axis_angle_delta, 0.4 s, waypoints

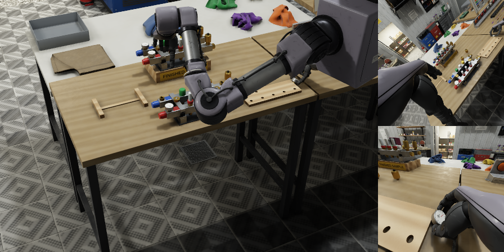R 503 -391 23, 16 52 -84, 96 -29 1, 36, tips 15 22 124, 23 73 125, 5 74 125, -11 40 66, -27 38 59. L 480 400 458, 0 0 -100, -82 57 0, 96, tips 15 12 123, 26 -105 124, 5 -106 125, -16 -106 122, -40 -102 103. Base. Camera -735 1338 1335, 61 -51 -61, -65 -76 -1

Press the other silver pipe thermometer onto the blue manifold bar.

right position: 0.0 0.0 0.0; rotation: -0.81 0.59 -0.02 0.1; gripper: 3.4; thumb: 0.0 -0.1 0.0; index: 0.0 -0.1 0.0; middle: 0.0 -0.5 0.0; ring: 0.0 0.0 0.0; little: 0.0 0.0 0.1
left position: 0.0 0.0 0.0; thumb: 0.0 0.0 0.0
base: 0.0 0.0 0.0
